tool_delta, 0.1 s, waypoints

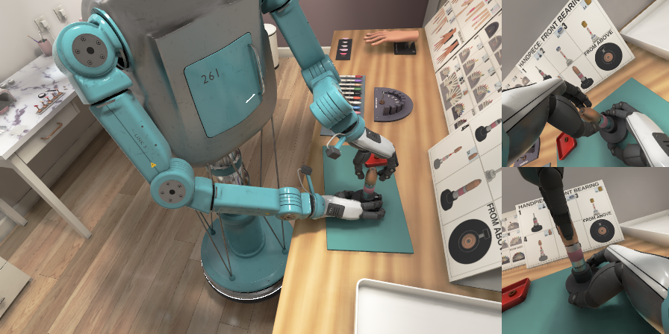R 203 698 518, 62 51 60, 73 -10 -67, 67, tips 17 14 125, 22 91 128, 5 101 126. L 214 594 513, 0 100 0, -100 0 9, 32, tips 15 -23 125, 24 -70 125, 7 -70 125. Base. Camera 719, -10 71 69, 99 14 0

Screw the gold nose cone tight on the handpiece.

R498500500501500501486t503530493i496491500m502478500 L501500500500500500501t500500500m500499500 B500500500
